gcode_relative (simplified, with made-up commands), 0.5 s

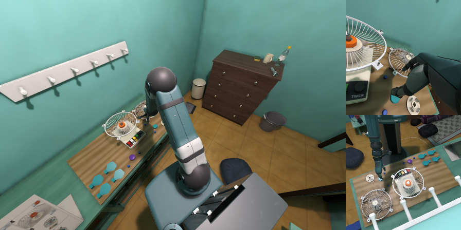R 605 -7 936, 5 14 -99, 97 -25 2, 40, tips 15 9 125, 15 84 126, 6 43 73. Base. Camera 5 132 1666, 54 -35 -77, -54 -84 0

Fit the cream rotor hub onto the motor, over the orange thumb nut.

G91 G1 X-38.8 Y-109.2 Z-61.5 A5.3 B-1.0 C-19.3 S41.7
M100 (thumb) 0.0 -3.1 -0.9
M100 (index) 0.0 3.4 -0.9
